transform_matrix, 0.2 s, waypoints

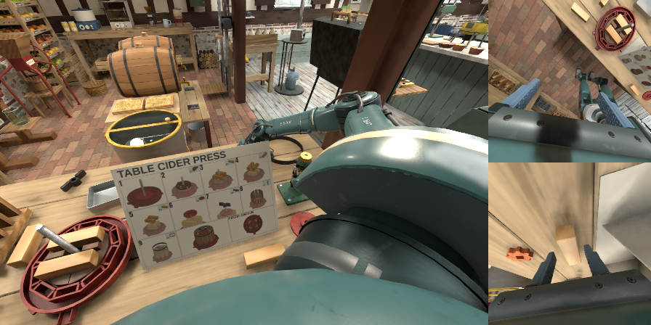R 483 -413 55, 26 46 -85, -86 51 1, 54. L 333 363 536, 0 0 -100, 0 -100 0, 110. Base. Head -46 43. Camera 87 -60 597, 51 -53 -68, -72 -70 0
right matrix: -0.436 -0.861 0.263 0.483 -0.729 0.509 0.458 -0.413 -0.528 0.008 -0.849 0.055; gripper: 0.054
left matrix: 1.000 -0.001 0.001 0.333 -0.001 -1.000 -0.001 0.363 0.001 0.001 -1.000 0.536; gripper: 0.110
base: 0.000 0.000 0.000
head: -0.800 0.749

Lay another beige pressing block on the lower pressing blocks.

right matrix: -0.437 -0.860 0.264 0.483 -0.729 0.510 0.457 -0.413 -0.528 0.007 -0.849 0.035
